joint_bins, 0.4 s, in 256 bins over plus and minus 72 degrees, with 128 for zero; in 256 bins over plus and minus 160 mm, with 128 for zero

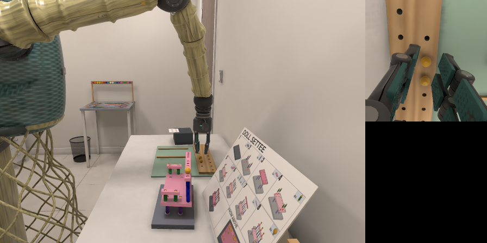R joints 107 11 32 91 -63 -39 -6, 765 -56 98, -1 0 -100, -89 46 1, 28. Torso joints 822. Base. Camera 412 -1042 493, 25 94 -25, 97 -25 0

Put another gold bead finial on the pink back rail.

126 126 128 126 128 129 130 64 127 128 128 128
